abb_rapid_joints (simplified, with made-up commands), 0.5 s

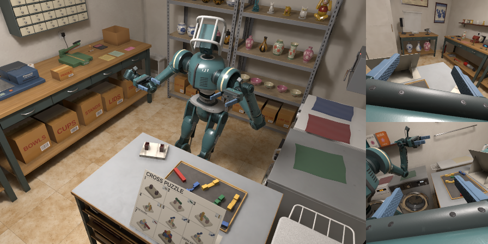R joints 40 27 -9 99 -61 87 -47, 435 -109 381, -15 99 -7, 99 16 1, 110. L joints -2 48 56 142 -106 69 1, 379 375 461, 98 -19 -7, -20 -97 -17, 110. Torso joints 467. Base. Camera 1377 1035 1177, -59 -55 -59, -69 72 3
T_ROB_R: MoveAbsJ [40.0,26.9,-8.6,99.1,-60.9,87.4,-47.2], v10, fine, tool0;
T_ROB_R: g_MoveTo 110.0;
T_ROB_L: MoveAbsJ [-2.2,47.9,56.2,142.2,-105.9,69.4,0.7], v10, fine, tool0;
T_ROB_L: g_MoveTo 110.0;
Set_torso [466.8];
Set_base [0.0,0.0,0.0];

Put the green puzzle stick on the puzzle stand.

T_ROB_R: MoveAbsJ [40.0,26.9,-8.6,99.2,-60.9,87.4,-47.1], v150, fine, tool0;
T_ROB_L: MoveAbsJ [-2.2,47.9,56.3,142.2,-105.8,69.5,0.7], v200, fine, tool0;
Set_base [38.5,82.6,-2.3];
